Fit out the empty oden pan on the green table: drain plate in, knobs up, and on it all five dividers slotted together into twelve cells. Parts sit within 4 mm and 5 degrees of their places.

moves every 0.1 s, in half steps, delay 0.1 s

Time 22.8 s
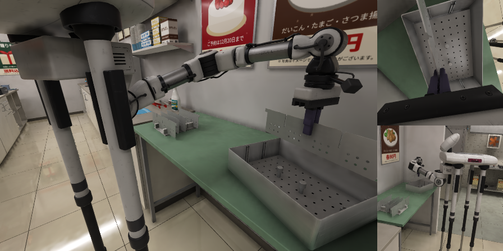C519 R583551363499600500406499467002e519500426

R500536502
R500542500
R500538500500502500500e502516506
R500530500e500510504
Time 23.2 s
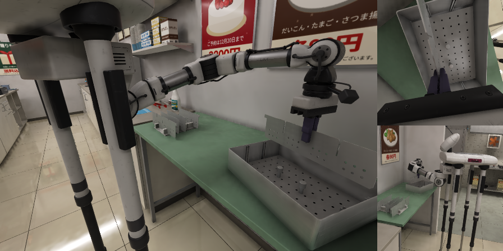C519 R583558363499600500406499467002e520504427

R500524500e500508504
R500524498e500512504
R500526500e502510502
R498532500
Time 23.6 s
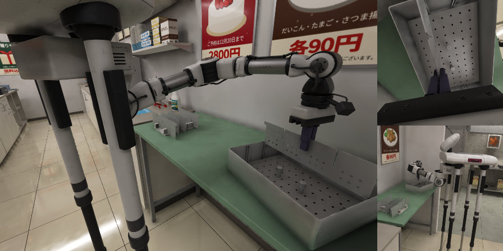C519 R584564363499600500405499468002e520506428

R498540500
R500548500
R500548500
R500542500e502518502
